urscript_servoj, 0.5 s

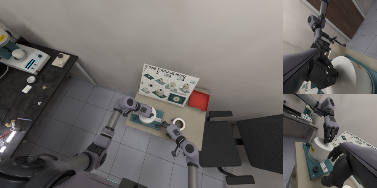R joints -24 12 94 -111 47 106, 310 -127 954, 10 27 -96, 70 67 26, 56, tips 15 11 124, 24 82 126, 5 82 125, -11 40 66, -27 37 59. L joints -2 -3 84 -136 80 65, 381 26 971, 27 -18 -95, 22 97 -12, 24, tips 14 -27 124, 22 -66 126, 5 -66 125, -11 -40 63, -27 -38 57. Torso joints 694. Base. Camera 213 18 1781, 34 11 -93, 31 -95 0
servoj([-0.4173, 0.2031, 1.6370, -1.9438, 0.8136, 1.8508]) # right
rq_move(107) # right
set_thumb([0.015, 0.011, 0.124]) # right
set_index([0.024, 0.082, 0.126]) # right
set_middle([0.005, 0.082, 0.125]) # right
set_ring([-0.011, 0.040, 0.066]) # right
set_little([-0.027, 0.037, 0.059]) # right
servoj([-0.0332, -0.0525, 1.4719, -2.3669, 1.3979, 1.1324]) # left
rq_move(192) # left
set_thumb([0.014, -0.027, 0.124]) # left
set_index([0.022, -0.066, 0.126]) # left
set_middle([0.005, -0.066, 0.125]) # left
set_ring([-0.011, -0.040, 0.063]) # left
set_little([-0.027, -0.038, 0.057]) # left
set_torso([0.694])
set_base([0.000, 0.000, 0.0000])

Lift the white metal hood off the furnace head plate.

servoj([-0.4196, 0.2103, 1.6582, -1.9609, 0.8267, 1.7682]) # right
rq_move(106) # right
set_middle([0.005, 0.083, 0.125]) # right
set_ring([-0.012, 0.040, 0.065]) # right
servoj([-0.0359, -0.0580, 1.6115, -2.3840, 1.4962, 1.2277]) # left
rq_move(232) # left
set_thumb([0.019, -0.062, 0.109]) # left
set_index([0.020, -0.045, 0.119]) # left
set_middle([0.005, -0.050, 0.118]) # left
set_ring([-0.011, -0.041, 0.058]) # left
set_little([-0.027, -0.039, 0.053]) # left
set_base([0.000, 0.000, -0.0003])
